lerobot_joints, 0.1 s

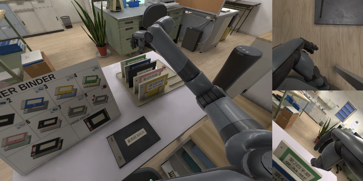R joints 53 33 -25 89 47 -65 7, 738 -98 913, 29 15 -95, 79 52 32, 24, tips 17 25 123, 25 65 124, 6 67 125, -14 68 121. L joints -50 21 -19 49 -135 -18 -58, -86 325 283, 69 -11 -72, 56 -54 62, 96, tips 17 13 122, 29 -106 123, 6 -107 125, -18 -107 121. Torso joints 469. Base. Head -8 48. Camera 129 -11 1223, 66 -9 -74, -14 -99 0
{"right_j1.pos": 53.2, "right_j2.pos": 33.2, "right_j3.pos": -25.1, "right_j4.pos": 89.0, "right_j5.pos": 47.5, "right_j6.pos": -64.8, "right_j7.pos": 7.2, "right_grip.pos": 25, "right_thumb_x.pos": 17.3, "right_thumb_y.pos": 25.5, "right_thumb_z.pos": 123.0, "right_index_x.pos": 25.2, "right_index_y.pos": 65.3, "right_index_z.pos": 124.0, "right_middle_x.pos": 5.6, "right_middle_y.pos": 67.2, "right_middle_z.pos": 124.6, "right_ring_x.pos": -14.4, "right_ring_y.pos": 67.5, "right_ring_z.pos": 121.2, "left_j1.pos": -50.3, "left_j2.pos": 21.0, "left_j3.pos": -19.4, "left_j4.pos": 49.2, "left_j5.pos": -135.0, "left_j6.pos": -17.9, "left_j7.pos": -58.5, "left_grip.pos": 100, "left_thumb_x.pos": 16.9, "left_thumb_y.pos": 12.7, "left_thumb_z.pos": 121.9, "left_index_x.pos": 29.1, "left_index_y.pos": -106.0, "left_index_z.pos": 123.5, "left_middle_x.pos": 5.6, "left_middle_y.pos": -106.9, "left_middle_z.pos": 124.6, "left_ring_x.pos": -18.0, "left_ring_y.pos": -107.0, "left_ring_z.pos": 121.0, "t1.pos": 469.4, "forward.pos": 0.0, "left.pos": 0.0, "turn_left.pos": 0.0, "pan.pos": -8.0, "tilt.pos": 47.9}

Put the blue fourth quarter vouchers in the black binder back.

{"right_j1.pos": 47.2, "right_j2.pos": 37.0, "right_j3.pos": -21.8, "right_j4.pos": 97.1, "right_j5.pos": 44.9, "right_j6.pos": -70.3, "right_j7.pos": 17.4, "right_grip.pos": 19, "right_thumb_x.pos": 17.3, "right_thumb_y.pos": 34.5, "right_thumb_z.pos": 121.0, "right_index_x.pos": 25.2, "right_index_y.pos": 61.3, "right_index_z.pos": 123.0, "right_middle_x.pos": 5.6, "right_middle_y.pos": 65.2, "right_middle_z.pos": 123.6, "right_ring_x.pos": -14.8, "right_ring_y.pos": 67.1, "right_ring_z.pos": 121.2, "left_j1.pos": -50.3, "left_j2.pos": 21.0, "left_j3.pos": -19.4, "left_j4.pos": 49.2, "left_j5.pos": -135.0, "left_j6.pos": -17.8, "left_j7.pos": -58.4, "left_grip.pos": 100, "left_thumb_x.pos": 16.8, "left_thumb_y.pos": 12.6, "left_thumb_z.pos": 122.0, "left_index_x.pos": 29.1, "left_index_y.pos": -105.9, "left_index_z.pos": 123.5, "left_middle_x.pos": 5.6, "left_middle_y.pos": -106.9, "left_middle_z.pos": 124.6, "left_ring_x.pos": -18.0, "left_ring_y.pos": -107.0, "left_ring_z.pos": 121.0, "t1.pos": 469.4, "forward.pos": 0.0, "left.pos": 0.0, "turn_left.pos": 0.0, "pan.pos": -7.9, "tilt.pos": 47.9}
